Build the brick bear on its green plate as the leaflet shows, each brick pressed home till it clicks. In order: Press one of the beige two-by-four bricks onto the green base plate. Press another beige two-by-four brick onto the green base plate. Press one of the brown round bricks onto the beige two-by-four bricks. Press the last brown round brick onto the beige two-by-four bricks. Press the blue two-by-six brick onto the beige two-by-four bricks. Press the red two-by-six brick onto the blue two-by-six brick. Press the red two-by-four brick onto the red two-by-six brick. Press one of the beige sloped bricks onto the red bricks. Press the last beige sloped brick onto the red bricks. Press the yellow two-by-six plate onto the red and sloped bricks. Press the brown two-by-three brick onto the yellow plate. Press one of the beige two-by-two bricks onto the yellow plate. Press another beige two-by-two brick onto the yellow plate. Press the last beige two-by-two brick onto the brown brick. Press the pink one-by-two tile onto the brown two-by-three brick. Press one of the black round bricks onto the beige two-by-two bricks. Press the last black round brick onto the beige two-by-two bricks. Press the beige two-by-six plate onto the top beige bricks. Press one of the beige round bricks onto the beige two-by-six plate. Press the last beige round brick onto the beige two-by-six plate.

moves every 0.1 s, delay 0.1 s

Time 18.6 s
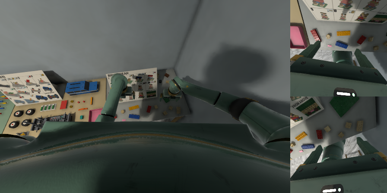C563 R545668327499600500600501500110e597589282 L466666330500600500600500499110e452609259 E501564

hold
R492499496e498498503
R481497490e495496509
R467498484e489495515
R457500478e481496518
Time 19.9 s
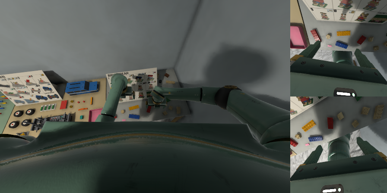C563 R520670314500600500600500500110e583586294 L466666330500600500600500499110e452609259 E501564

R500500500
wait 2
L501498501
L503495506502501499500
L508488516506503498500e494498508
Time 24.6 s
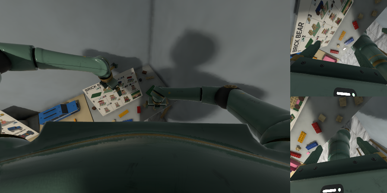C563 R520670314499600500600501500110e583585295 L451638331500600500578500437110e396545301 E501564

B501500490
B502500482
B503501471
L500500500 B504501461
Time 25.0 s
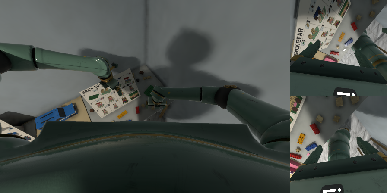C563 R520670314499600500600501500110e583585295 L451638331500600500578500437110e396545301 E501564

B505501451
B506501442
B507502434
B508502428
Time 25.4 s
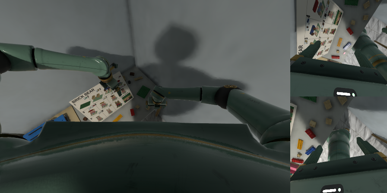C563 R520670314500600500600500500110e582585296 L451638331500600500578500437110e395545300 E501564

B508502422
B508502418
B509502417
B509501416
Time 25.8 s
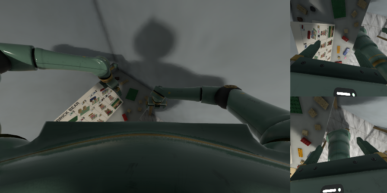C563 R520670314499600500600501500110e583585294 L451638331500600500578500437110e396545302 E501564

B509501418
B508502420
B508502423
B507502428
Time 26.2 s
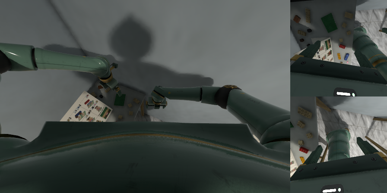C563 R520670314499600500600501500110e582585295 L450638331500600500578500437110e394545299 E501564

B507502436
B506501444
B505501452
B504501462
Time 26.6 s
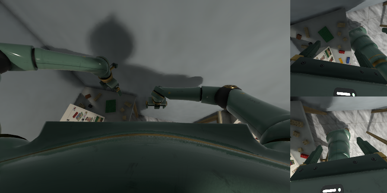C563 R520670314499600500600501500110e583585294 L450638331500600500578500437110e396545302 E501564

B503501472
B502500484
hold
hold
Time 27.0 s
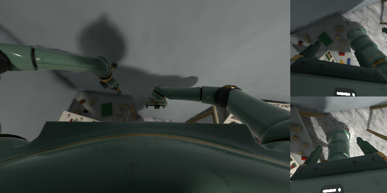C563 R520670314499600500600501500110e583585294 L450638331500600500578500437110e396545302 E501564

hold
hold
R500503500e500500503 L500503500e499505499
R500508500e499501506 L500508500e498512498
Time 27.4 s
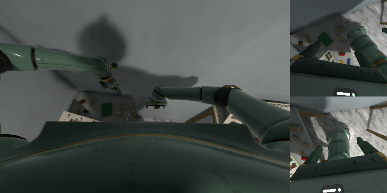C563 R520670314499600500600501500110e583585294 L450638331500600500578500437110e396545302 E501564

R500512500e499505508 L500513499e498518498
R500516499e499510508 L500516500e498522498
R500521499e498515507 L500521499e498526498
R500525500e497517506 L500525499e499529499
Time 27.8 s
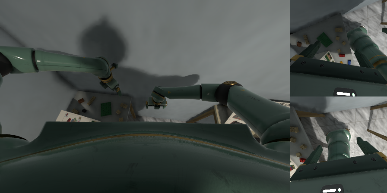C563 R520670314500600500600500500110e583583296 L450638331500600500578500437110e395547301 E501564

R500527500e496519505 L500527500e500530499
R500524499e498519504 L500524500e499527499
R500521500e499518504 L500522499e499525500
R500521500e499518505 L501521500e499524500
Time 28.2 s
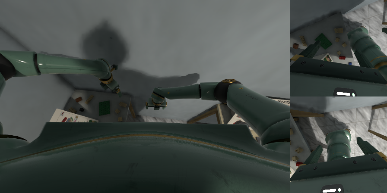C563 R520672313500600500600500500110e581580298 L450640330500600500578500437110e395549300 E501564

R500522499e499519505 L500521500e499525500
R500522499e500519504 L500522500e498525500
R500520500e500519504 L500521499e498524500
R500521500e499519504 L500521499e499524500
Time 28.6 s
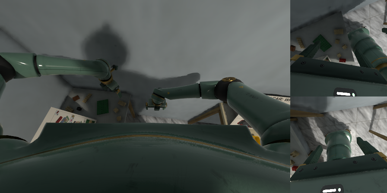C563 R520672312500600500600500500110e581579299 L450640329500600500578500437110e394550299 E501564

R500521500e499519504 L500521499e499523500
R500520500e500518504 L500520500e499523501
R500519499e500518505 L500519500e498522501
R500520499e500519505 L500520500e498524501
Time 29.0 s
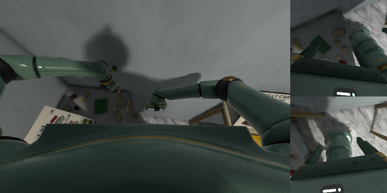C563 R520672311500600500600500500110e581578299 L450640328500600500578500437110e394551298 E501564

R500522499e499520505 L500522500e498525501
R500522500e499520505 L500522499e499526501
R500521500e499520505 L500521500e498525501
R499520500e500519505 L500521500e498524501
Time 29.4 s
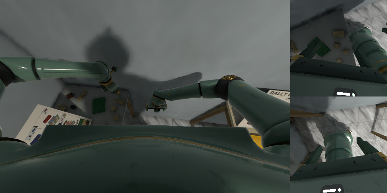C563 R520672309500600500600500500110e581577300 L450640326500600500578500437110e393552297 E501564

R500521500e499519505 L500521499e498524501
R500521500e499519506 L500521499e498524501
R500521500e499519506 L500521499e498525501
R500519500e500518507 L500520500e498524501
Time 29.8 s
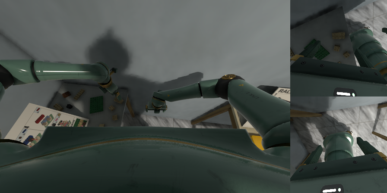C563 R520672307500600500600500500110e580577300 L450640325500600500578501437110e392554295 E501564

R500519499e500518507 L500519500e498524502
R500517500e500517508 L500517500e497524502
R500514500e500513509 L500513500e496521501
R500509500e499507507 L500509499e497515500
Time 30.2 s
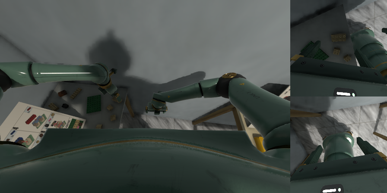C563 R520671305500600500600500500110e580576301 L450639322500600500578501437110e391555293 E501564

Re499501504 Le499508499
R500500500
hold
hold
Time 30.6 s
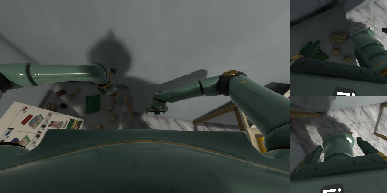C563 R520669304500600500600500500110e580574302 L450637321500600501578501437110e390555292 E501564

L501504501500496500474
L502508501500493500500
L502511500500489500500
L502513500500487500500
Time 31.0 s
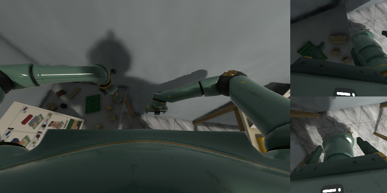C563 R520670304500600500600500500110e580574302 L451640322500600500582500442084e391556292 E501564

L502513501500488500500
L502510501500490500500
L501507500500493500500
L501504500500496500500
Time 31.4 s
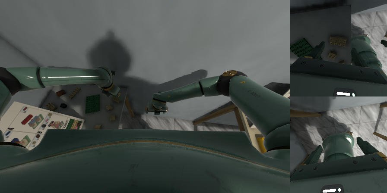C563 R520670304500600500600500500110e580574302 L452645322499600500590501457084e393559293 E501564

L501502500500498500500
hold
hold
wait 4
L498510501500499500500
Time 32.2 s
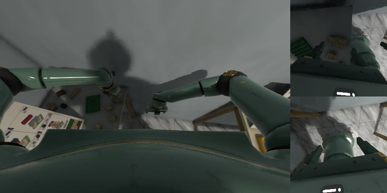C563 R520670304500600500600500500110e580574302 L452645322499600500591500459084e393560293 E501564

L497519502
L498520501500499499500
L500515500
L500512499
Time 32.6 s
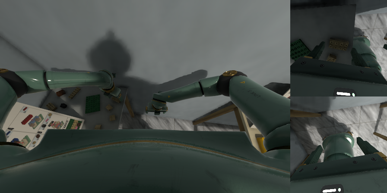C563 R520670304500600500600500500110e580574302 L451650323500600500592500460084e394563292 E501564

L500510500
L500508500
L500505500
L500502500
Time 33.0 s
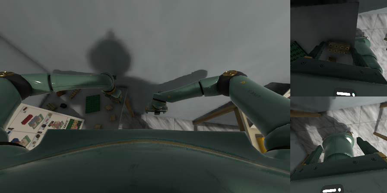C563 R520670304500600500600500500110e580574302 L451656323500600500592500460084e396566292 E501564

hold
hold
L500500500500500500460
L500500499500500500460
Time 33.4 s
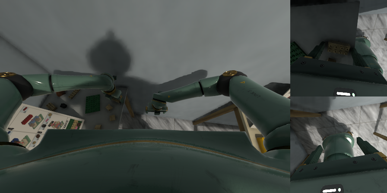C563 R520670304500600500600500500110e580574302 L451657323500600500592500460084e396566292 E501564

L500500499500500500460
L500499500500500500490
L500499500500500500490
L500499500500500500490
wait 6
L500485500
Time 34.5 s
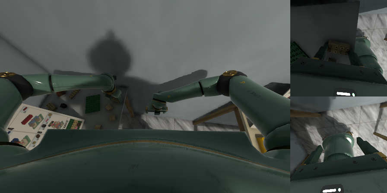C563 R520670304500600500600500500110e580574302 L451657323500600500592500460062e396566292 E501564

L498473500500499500500
L488477500500494500500
L475489500499488501500
L466496500499484500500
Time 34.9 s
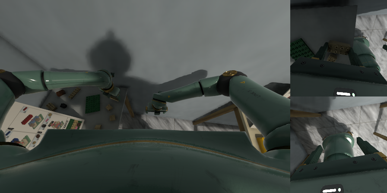C563 R520670304500600500600500500110e580574302 L449649323500600500593500463062e392562291 E501564

L462498500500482500500
L461500500500482500500
L461501500500482501500
L461502500500481500500
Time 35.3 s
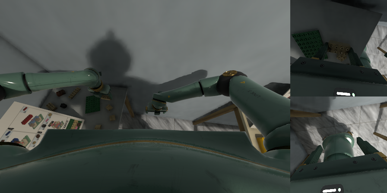C563 R520670304500600500600500500110e580574302 L434648323500600499599500487062e384559284 E501564

L462504500500482500500
L468504500500485500500
L475504500500488501500
L482503500500492501500
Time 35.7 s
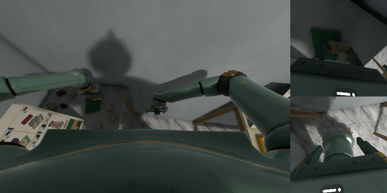C563 R520670304500600500600500500110e580574302 L419650323500600499599500512062e378557277 E501564

L489502500501495500500
L494501500501497500500
hold
L499499500
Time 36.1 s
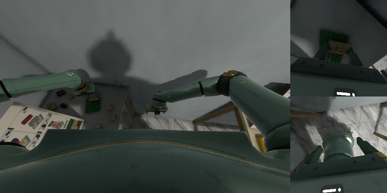C563 R520670304500600500600500500110e580574302 L413651323500600500598500521062e377556275 E501564

hold
hold
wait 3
L499504501
L498507502
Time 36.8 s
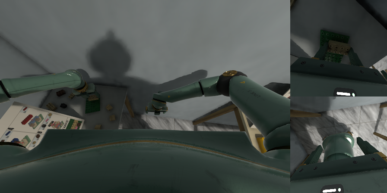C563 R520670304500600500600500500110e580574302 L413651323500600500598500521062e377556275 E501564

L499507501e503501504
L500505500
L500503500
L500503500
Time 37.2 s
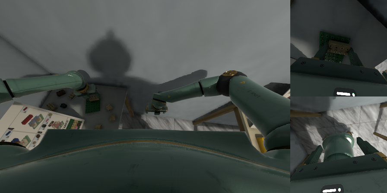C563 R520670304500600500600500500110e580574302 L412654324500600500598500521062e378557276 E501564

L500502500
L500502499
L500504499
L500507499
L500510499
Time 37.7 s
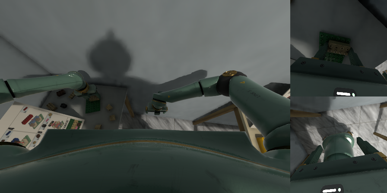C563 R520670304500600500600500500110e580574302 L412654324500600500598500521062e378557276 E501564

L500512499
L500512499
L500511499
L500507499
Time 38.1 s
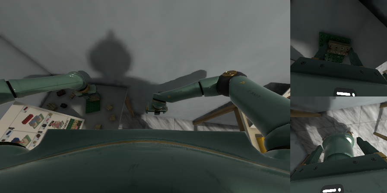C563 R520670304500600500600500500110e579574302 L412655324500600500598500521062e378558277 E501564

L500504499
L500503499
hold
hold
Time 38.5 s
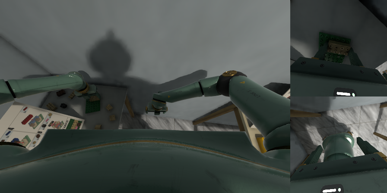C563 R520670304500600500600500500110e580574302 L412655324500600500598500521062e378558276 E501564

L500502499
L500501500500500500514
L500500500500500500513
hold
hold
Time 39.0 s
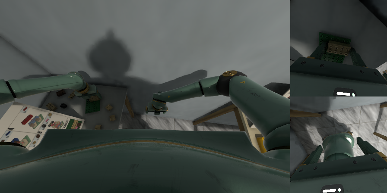C563 R520670304500600500600500500110e580574302 L412656324500600500598500521075e378558276 E501564

hold
hold
L500500499 E508498
E532492
E565484
